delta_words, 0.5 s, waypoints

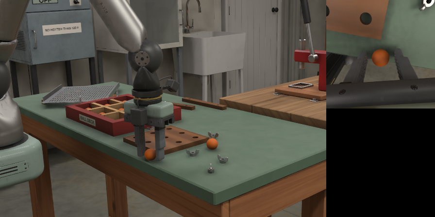R -45 350 1002, 0 100 0, 80 0 -60, 44. Base. Camera 369, -1 24 97, 100 5 0

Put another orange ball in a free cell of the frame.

R right 0 tipaway 0 close 26 B500500500
